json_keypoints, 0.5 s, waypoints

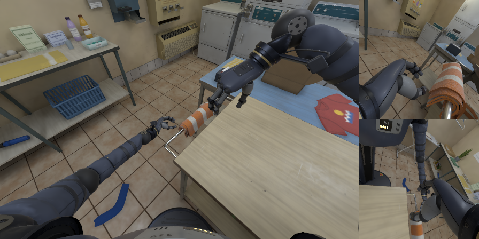R 430 -128 1148, 0 0 -100, -32 95 0, 67, tips 15 5 124, 23 88 125, 6 88 125, -10 40 66, -21 39 59. L 648 69 775, 28 -86 -42, -95 -31 0, 31, tips 15 -24 124, 24 -70 125, 6 -70 126, -10 -40 66, -22 -39 60. Base. Head 3 50. Camera 127 4 1441, 64 3 -77, 5 -100 0
{"right": {"points": [429.6, -127.6, 1267.8, 443.9, -169.2, 1147.8, 415.5, -86.5, 1147.7], "thumb": [15.1, 5.5, 124.5], "index": [23.4, 87.7, 125.2], "middle": [6.0, 88.1, 125.4], "ring": [-9.8, 40.3, 66.0], "little": [-21.5, 38.7, 59.5]}, "left": {"points": [613.5, 172.6, 825.6, 623.3, 61.4, 774.7, 671.9, 77.4, 774.8], "thumb": [15.3, -23.6, 124.1], "index": [24.1, -70.0, 125.1], "middle": [6.5, -69.6, 125.7], "ring": [-9.8, -40.4, 65.9], "little": [-21.6, -39.2, 59.9]}, "base": [0.0, 0.0, 0.000], "head": [0.054, 0.874]}

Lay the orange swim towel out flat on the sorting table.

{"right": {"points": [429.6, -127.6, 1267.8, 443.9, -169.2, 1147.9, 415.5, -86.6, 1147.7], "thumb": [15.0, 6.2, 124.4], "index": [23.3, 87.5, 124.9], "ring": [-9.9, 40.4, 65.5], "little": [-21.3, 38.7, 59.5]}, "left": {"points": [601.8, 139.7, 823.4, 611.0, 28.2, 773.0, 660.0, 44.3, 772.8], "thumb": [15.0, -23.5, 123.9], "index": [24.2, -70.2, 125.1], "middle": [6.5, -69.7, 125.8], "ring": [-9.9, -40.4, 65.1], "little": [-21.1, -39.5, 59.3]}}
